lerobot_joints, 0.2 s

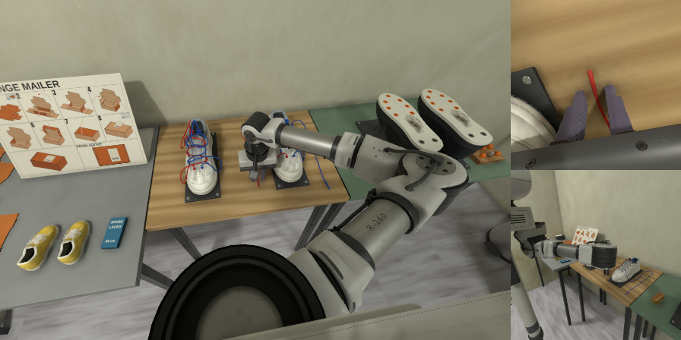R joints 70 90 -102 119 -96 80 -128, 650 -87 16, 0 -2 -100, 4 100 -2, 23. Torso joints 616. Base. Head -9 54. Camera 243 -12 618, 59 -10 -80, -16 -99 0
{"j1.pos": 70.4, "j2.pos": 90.3, "j3.pos": -102.3, "j4.pos": 119.0, "j5.pos": -96.3, "j6.pos": 79.9, "j7.pos": -128.3, "grip.pos": 21, "t1.pos": 616.0, "forward.pos": 0.0, "left.pos": 0.0, "turn_left.pos": 0.0, "pan.pos": -9.4, "tilt.pos": 53.5}

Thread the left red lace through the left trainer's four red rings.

{"j1.pos": 70.1, "j2.pos": 89.7, "j3.pos": -103.4, "j4.pos": 118.6, "j5.pos": -97.3, "j6.pos": 79.2, "j7.pos": -128.5, "grip.pos": 16, "t1.pos": 616.0, "forward.pos": 0.0, "left.pos": 0.0, "turn_left.pos": 0.0, "pan.pos": -9.4, "tilt.pos": 53.5}
